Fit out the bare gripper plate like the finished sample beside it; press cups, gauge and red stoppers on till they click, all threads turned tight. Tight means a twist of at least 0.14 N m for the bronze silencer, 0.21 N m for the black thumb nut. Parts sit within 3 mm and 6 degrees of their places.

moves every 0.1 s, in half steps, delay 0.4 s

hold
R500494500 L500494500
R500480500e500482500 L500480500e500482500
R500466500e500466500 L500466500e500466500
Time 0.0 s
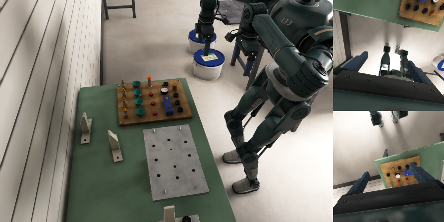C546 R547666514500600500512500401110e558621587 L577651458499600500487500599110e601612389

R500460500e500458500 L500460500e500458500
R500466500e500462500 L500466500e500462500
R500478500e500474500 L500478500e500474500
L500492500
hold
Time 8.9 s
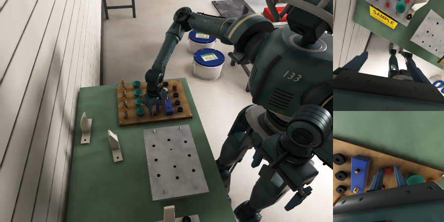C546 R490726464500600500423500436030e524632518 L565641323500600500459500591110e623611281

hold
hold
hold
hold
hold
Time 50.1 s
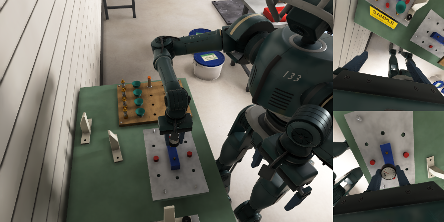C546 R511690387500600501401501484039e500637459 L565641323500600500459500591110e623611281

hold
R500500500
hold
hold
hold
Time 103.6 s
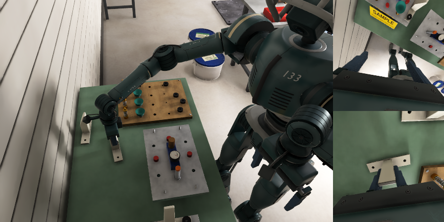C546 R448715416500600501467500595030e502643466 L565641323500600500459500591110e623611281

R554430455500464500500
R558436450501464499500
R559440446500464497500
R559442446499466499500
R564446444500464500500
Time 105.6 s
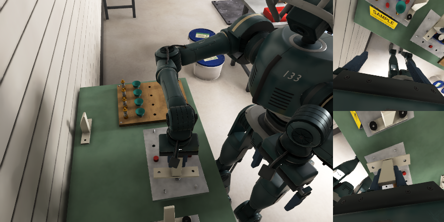C546 R514679357500600501400501490030e506630430 L565641323500600500459500591110e623611281

R499498501
hold
hold
hold
hold
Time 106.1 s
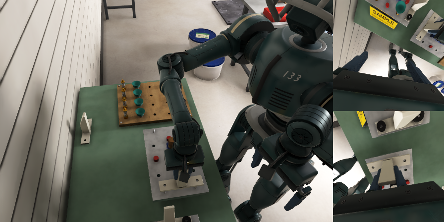C546 R515686356500600501401501484030e507633429 L565641323500600500459500591110e623611281

R499508499
R499520499
R499524499
R500520500
R500520500
R500520500
R501520499
R500524500
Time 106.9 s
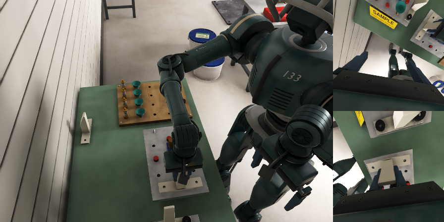C546 R515690355500600501401501484030e507635429 L565641323500600500459500591110e623611281

R500532500
R500540500
R501540501
R500536503
R499530504500500500490
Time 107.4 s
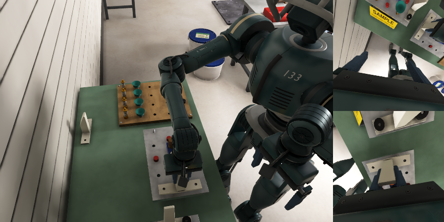C546 R515693355500600501401500484030e508636429 L566641324499600500459500591110e623610281

hold
R499496501501500501500
R499498501
hold
hold
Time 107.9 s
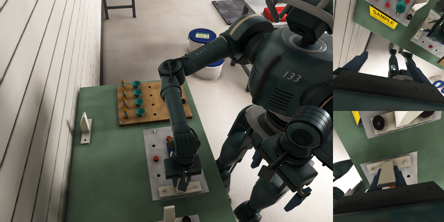C546 R515698355501600500401501484030e508639430 L565641323500600500459500591110e623611281

hold
R499486501
R499474501
R499468501
R499472501
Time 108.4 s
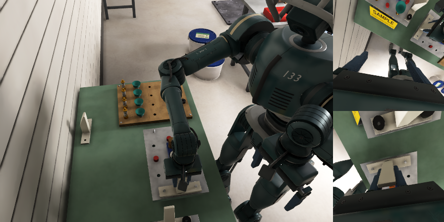C546 R515698355501600500401501484030e508639429 L565641323500600500459500591110e623611281

R499482501
hold
hold
hold
hold
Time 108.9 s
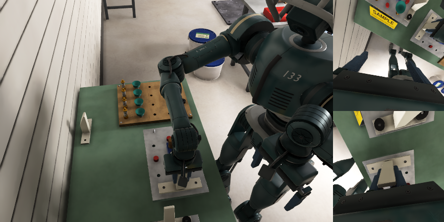C546 R515692355500600501401500484030e507636429 L565641323500600500459500591110e623611281

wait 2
R503504500496500499500
R504508498493500499500
R501512499
R500516500
R500520500
R500520500
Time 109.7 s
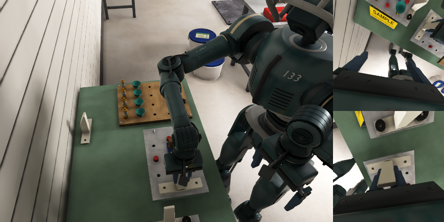C546 R516693355501600498401501484030e507636430 L565641323500600500459500591110e623611281

R501518501
R500516500
R500510500
R500504500
hold
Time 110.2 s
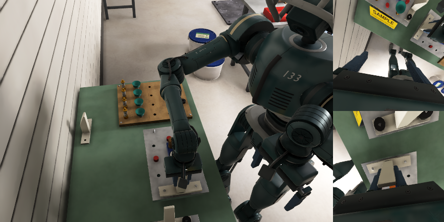C546 R516697355501600498401500484030e507638431 L565641323500600500459500591110e623611281

hold
R500504500499500499514
hold
hold
hold
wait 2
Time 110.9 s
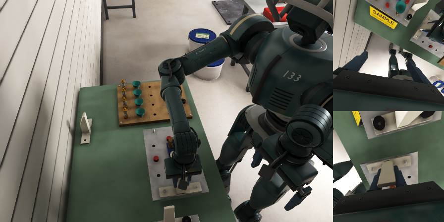C546 R516699355501600497401500484034e508640431 L565641323499600500459500591110e623611281

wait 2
R500470500
R500440500
R500416500
R499400501
R495394506497510500500
